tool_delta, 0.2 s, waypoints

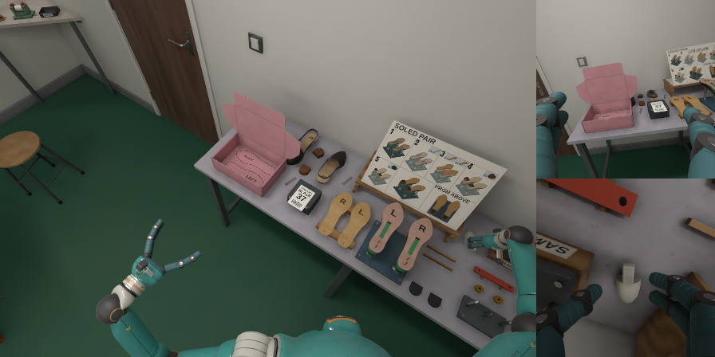R 846 1140 406, 15 97 21, -97 11 20, 52, tips 0 -35 146, 12 34 147, -12 34 147. L -284 817 314, 57 7 82, 79 22 -57, 126, tips 0 75 145, 12 -74 147, -12 -74 147. Base. Camera 1213, -1 84 54, 100 2 0

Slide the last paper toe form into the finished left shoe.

R499501530497501509490t500504500i500496500m500496500 L500500501 B500500500
